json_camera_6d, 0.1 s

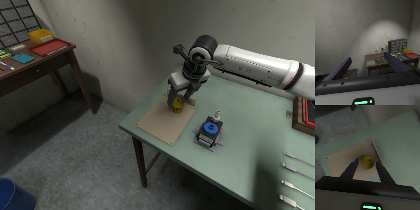R 84 -21 630, -13 47 87, 90 -31 30, 68. L -660 64 -35, -79 -38 48, 61 -56 56, 128. Base. Head -12 45. Camera 488, 0 -71 -71
{"right": {"position": [0.084, -0.021, 0.630], "rotation": [-0.412, -0.829, 0.378, 0.901, -0.309, 0.304], "gripper": 0.068}, "left": {"position": [-0.660, 0.064, -0.035], "rotation": [-0.053, -0.739, -0.672, 0.610, -0.557, 0.564], "gripper": 0.128}, "base": [0.000, 0.000, 0.000], "head": [-0.208, 0.784]}

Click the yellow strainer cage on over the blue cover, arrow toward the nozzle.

{"right": {"position": [0.084, -0.007, 0.644], "rotation": [-0.409, -0.832, 0.376, 0.901, -0.303, 0.309], "gripper": 0.068}, "left": {"position": [-0.660, 0.064, -0.035], "rotation": [-0.052, -0.739, -0.672, 0.609, -0.557, 0.565], "gripper": 0.128}, "base": [0.000, 0.000, 0.000], "head": [-0.208, 0.784]}
